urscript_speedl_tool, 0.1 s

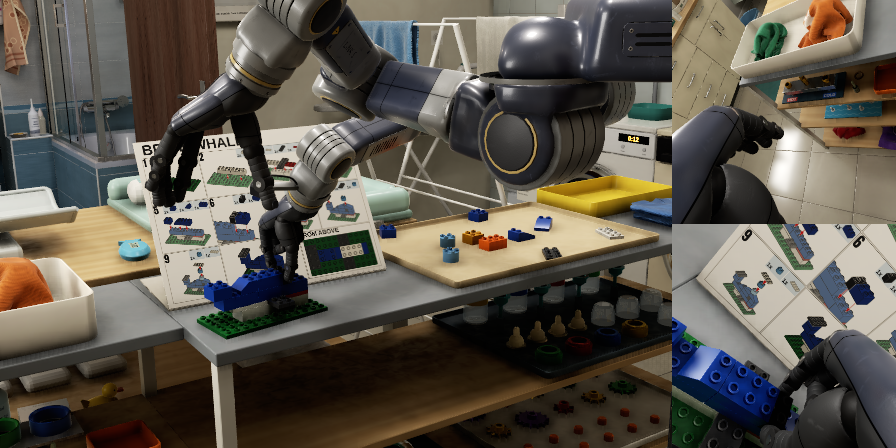R -102 417 1318, 0 100 1, -61 -1 79, 15, tips 15 26 124, 15 66 126, 7 45 62, -10 43 56, -22 41 51. L -130 195 890, 0 100 0, 92 0 -40, 96, tips 15 12 123, 21 -106 124, 4 -106 125, -13 -107 122, -28 -104 102. Base. Camera 487, -1 25 97, 100 3 0

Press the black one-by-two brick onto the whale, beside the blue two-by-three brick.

speedl(in_tool([-0.007, 0.006, -0.018, 0.00, 0.00, 0.00]), a=5) # right
rq_move(253) # right
set_thumb([-0.016, -0.155, 0.059]) # right
set_index([-0.024, 0.148, 0.059]) # right
set_middle([0.000, 0.000, 0.000]) # right
set_ring([0.000, 0.000, 0.000]) # right
set_little([0.000, 0.000, 0.000]) # right
speedl(in_tool([0.000, 0.000, 0.000, 0.00, 0.00, 0.00]), a=5) # left
rq_move(0) # left
set_thumb([0.000, 0.000, 0.000]) # left
set_index([0.000, 0.000, 0.000]) # left
set_middle([0.000, 0.000, 0.000]) # left
set_ring([0.000, 0.000, 0.000]) # left
set_little([0.000, 0.000, 0.000]) # left
set_base([0.000, 0.000, 0.00])
